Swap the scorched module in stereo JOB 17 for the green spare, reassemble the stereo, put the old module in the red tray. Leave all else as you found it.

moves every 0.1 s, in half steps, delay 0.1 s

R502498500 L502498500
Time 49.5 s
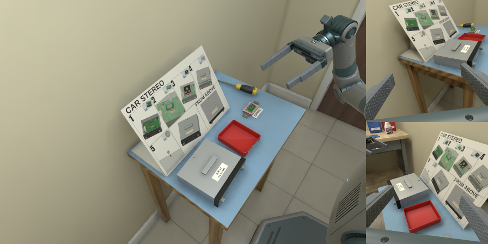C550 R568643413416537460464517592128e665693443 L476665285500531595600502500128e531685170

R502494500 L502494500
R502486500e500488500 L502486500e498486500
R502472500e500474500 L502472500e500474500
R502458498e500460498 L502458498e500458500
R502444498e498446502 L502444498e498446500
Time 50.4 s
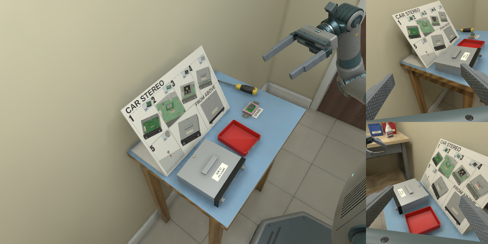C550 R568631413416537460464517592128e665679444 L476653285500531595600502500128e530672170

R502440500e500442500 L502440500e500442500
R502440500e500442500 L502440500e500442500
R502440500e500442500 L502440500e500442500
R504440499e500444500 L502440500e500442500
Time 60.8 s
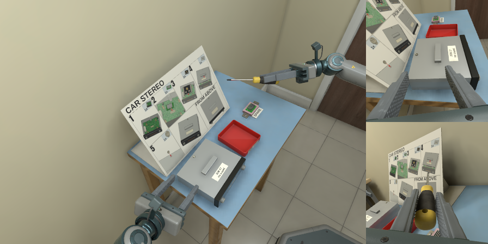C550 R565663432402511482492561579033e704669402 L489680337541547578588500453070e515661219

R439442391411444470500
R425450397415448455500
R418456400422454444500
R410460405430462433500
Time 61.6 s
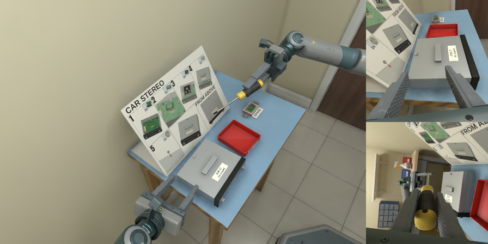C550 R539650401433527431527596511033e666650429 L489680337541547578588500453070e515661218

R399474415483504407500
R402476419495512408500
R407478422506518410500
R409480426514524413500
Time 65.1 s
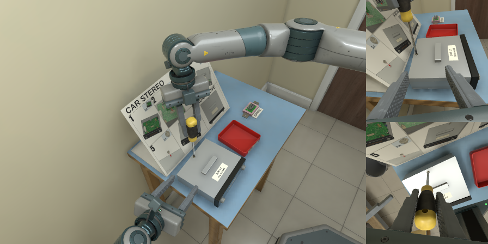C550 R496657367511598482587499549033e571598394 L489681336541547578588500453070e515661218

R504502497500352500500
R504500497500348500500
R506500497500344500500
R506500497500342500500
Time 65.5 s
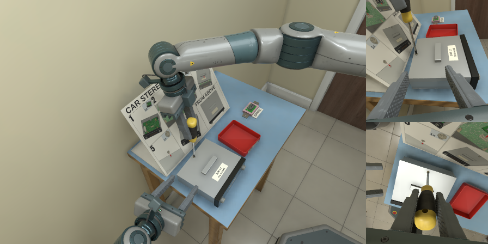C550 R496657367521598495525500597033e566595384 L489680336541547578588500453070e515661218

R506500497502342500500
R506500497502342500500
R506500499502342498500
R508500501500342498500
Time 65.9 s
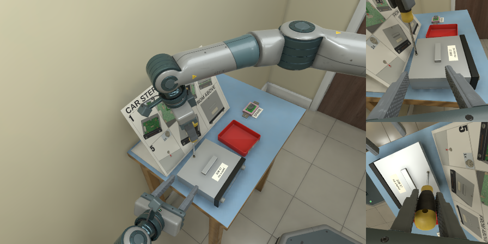C550 R496657366515598515434499576033e566593385 L489680336541547578588500453070e515661218

R508500501500342498500e527498549
R508500503502342500500
R508500503502342500500
R508500503502342500500
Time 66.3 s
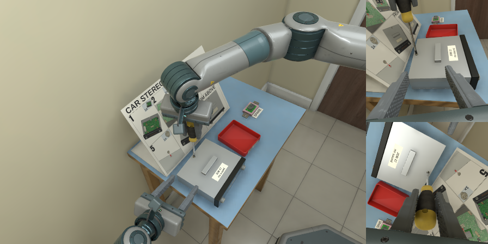C550 R497657366501598521401499510033e572591395 L489680336541547578588500453070e515661218

R506500503502342500500
R506500503502344500500
R507500505502348500500
R507500505502356500500
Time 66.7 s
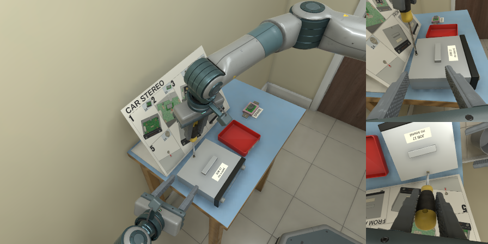C550 R498657366485598515427499432033e579591406 L489680336541547578588500453070e515661218

R505500503502394500500
R505500503502436500500
hold
hold
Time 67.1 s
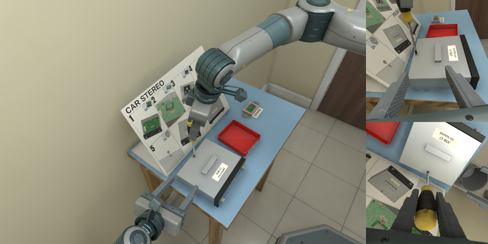C550 R498657367479598504474499404033e584591410 L489680336541547578588500453070e515661218

hold
hold
R504492501
R502482502500510500500e493500493
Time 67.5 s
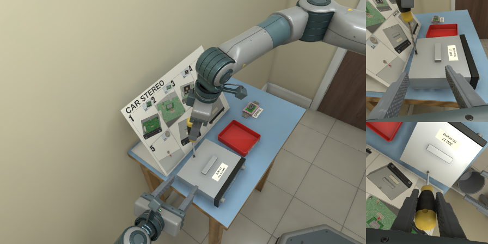C550 R498657366479598504477499403033e584591411 L489680336541547578588500453070e515661218

R502476500502546500500e481502480 Le499502506
R502472498502588500500
R501478494502624500500
R499484496500644500500
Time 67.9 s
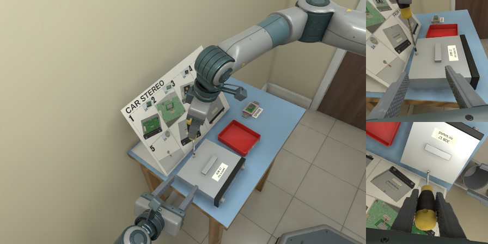C550 R498654367481598510451500413033e580591406 L489680336541547578588500453070e515661218

R499490496500654502500
R500494498500658502500
R500496500502660502500
R500496500502660502500
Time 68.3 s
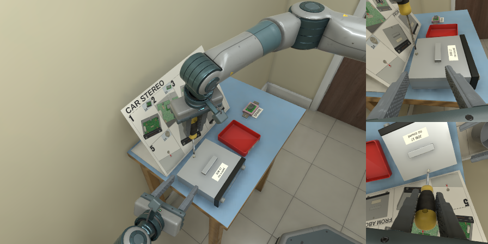C550 R497653366495598521403500477033e572590396 L489681336541547578588500453070e515661218

R500496500502660502500e456492427
R500496500502660502500e465484434 Le499500508
R500494502502660502500
R501496504500658502500
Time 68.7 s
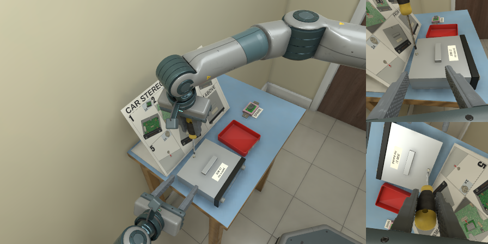C550 R497653366513598518420500560033e567588385 L489680336541547578588500453070e515661219

R501494504500658502500
R501496506500658502500
R503496506500658500500
R505496505500658500500e514494528
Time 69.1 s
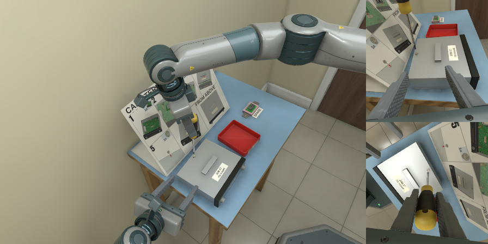C550 R496652367521598502493500600033e566590384 L489681336541547578588500453070e515661219

R505496505500656500500e527466547
R507494505500652500500e534450560
R508494503500648500500
R508496503498644500500
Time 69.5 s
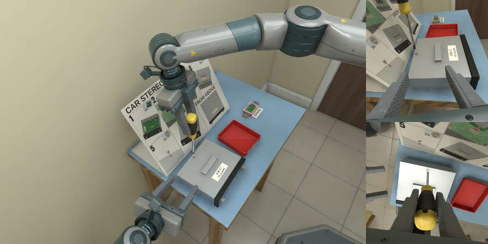C550 R496652367514598485576499564033e571584393 L489680336541547578588500453070e515661218

R508496503498642500500
R508498501498638500500
R508494499498632500500
R508496499498598500500
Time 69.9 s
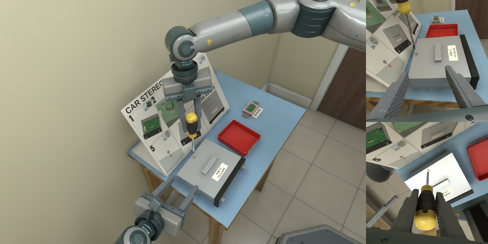C550 R497652368501598479600500503033e580580405 L489681336541547578588500453070e515661218

R506496499498558498500
hold
hold
hold
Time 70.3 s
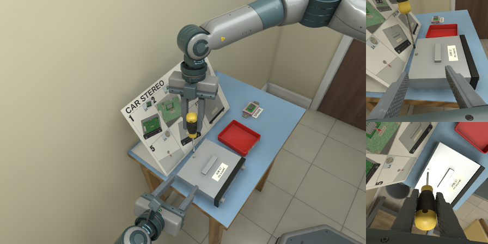C550 R497652368494598479595499470033e582578408 L489680336541547578588500453070e515661218

hold
R506508499498502500500
R506518499
R504524501
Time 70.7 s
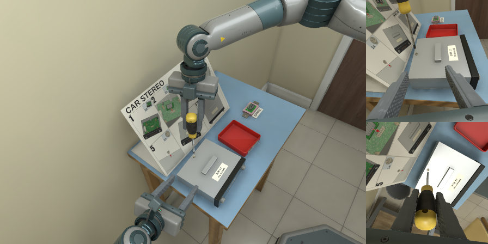C550 R497653367494598479595499469033e583579408 L489680336541547578588500453070e515661218

R502524502498502502500
R502520502
R504516499500494500500
R504508499500460500500
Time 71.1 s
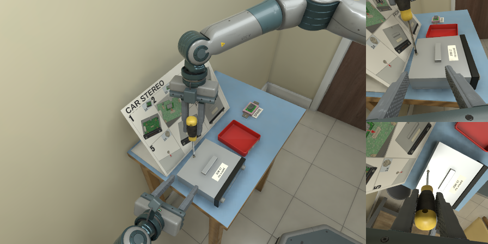C550 R497657368494597478595499470033e583581408 L489680336541547578588500453070e515661218

R502502500500422500500
R500502500500388500500
R500502498500372500500
R500502498500364500500
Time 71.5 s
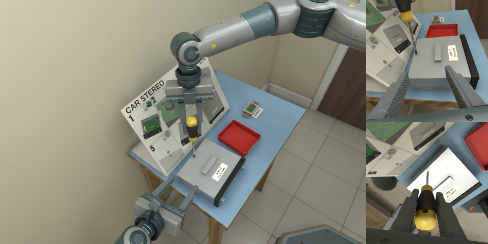C550 R497657368505597478598499517033e577585401 L489681336541547578588500453070e515661218

R501502496498360500500
R503502495498356500500
R503502495498352500500
R505502495498348500500
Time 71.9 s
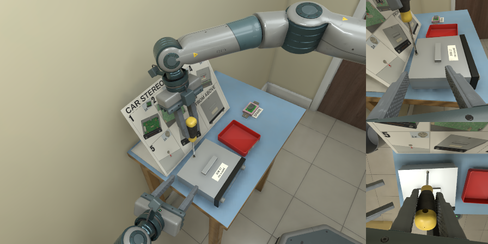C550 R496657367519598488559499581033e568587388 L489681336541547578588500453070e515661218

R505502495500344498500
R505502495500342498500
R508502497500340498500
R508502499500340498500
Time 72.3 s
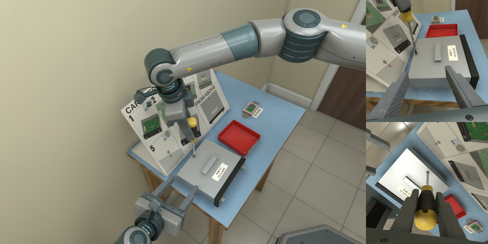C550 R496657366521598506479499598033e565585382 L489680336541547578588500453070e515661219

R508502501500340498500
R508502501502338498500
R508502501502338498500
R508502503502338498500
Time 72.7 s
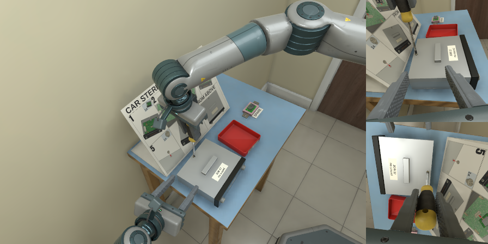C550 R496657366509598520412498547033e568582388 L489680336541547578588500453070e515661219

R508502503502340498500e539498563
R509502505502340498500e544506569
R509502505502340500500
R509502505502340500500
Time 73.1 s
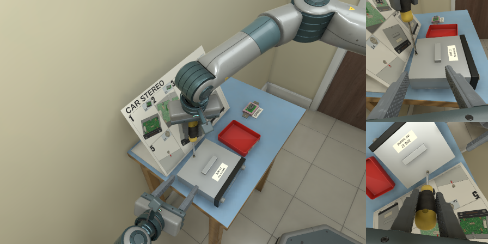C550 R497657366490598520407498463033e575581399 L489680336541547578588500453070e515661219

R507502505502346500500
R507502505502352500500
R505502503504386499500
R505502503502430500500
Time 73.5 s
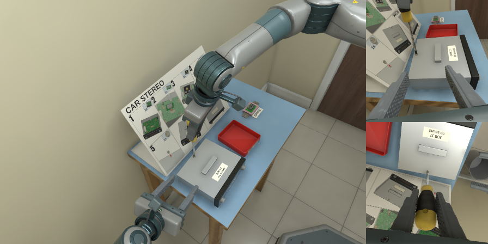C550 R498657366479597507461498408033e583583409 L489680336541547578588500453070e515661219

hold
R504502501502488500500
hold
hold
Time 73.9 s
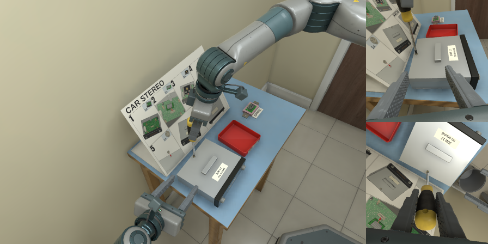C550 R498657366478597504474499403033e584584410 L489680336541547578588500453070e515661219

R502492502
R502482502502506500500
R502476502502542500500
R502470500502582500500
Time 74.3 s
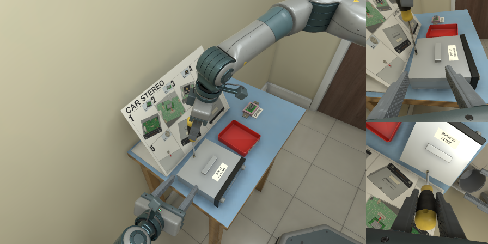C550 R498655367478597506470499405033e583583409 L489681336541547578588500453070e515661219

R501478496500620500500
R499484496500640500500
R500492498500652500500
R500494498502658502500
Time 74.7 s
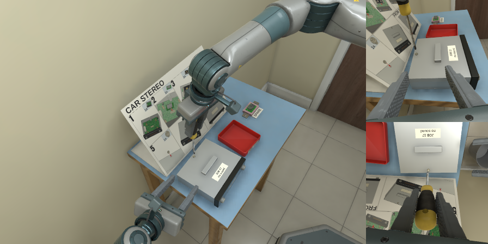C550 R497653366488598518416500446033e577580401 L489680336541547578588500453070e515661218

R500496500502660502500
R500494500502660502500
R500496500502660502500
R500496500502660502500
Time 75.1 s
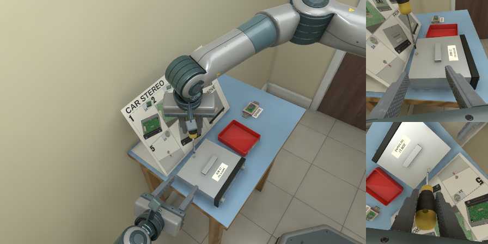C550 R497653366506597521405500530033e569581389 L489680336541547578588500453070e515661219

R500496502502658502500
R501496504502658502500
R503496504500658502500
R503496504500658502500
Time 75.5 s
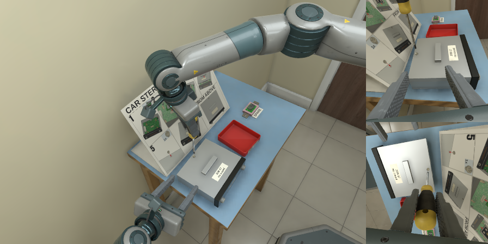C550 R496652366520597510461499592033e565584382 L489681336541547578588500453070e515661219

R505496503500658500500
R505496505500656500500
R505496503500652500500e520488542
R507496505500650500500e534474560
